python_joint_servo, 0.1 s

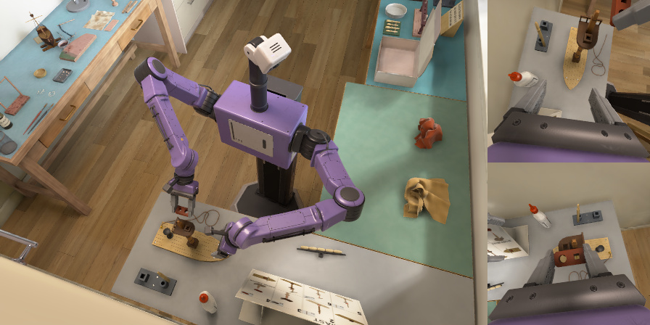R joints 155 25 43 118 92 51 52, 513 -76 326, 56 12 -82, 21 -98 0, 54. L joints 110 46 80 95 97 80 -55, 545 100 299, 10 -49 -87, -98 -20 0, 82. Torso joints 812. Base. Camera 768 409 1380, -43 -31 -85, -49 87 -7
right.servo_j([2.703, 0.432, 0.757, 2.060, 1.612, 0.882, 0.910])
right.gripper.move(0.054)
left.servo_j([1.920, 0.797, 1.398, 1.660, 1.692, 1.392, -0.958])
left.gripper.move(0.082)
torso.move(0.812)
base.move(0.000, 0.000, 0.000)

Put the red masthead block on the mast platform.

right.servo_j([2.692, 0.426, 0.758, 2.044, 1.614, 0.881, 0.903])
right.gripper.move(0.039)
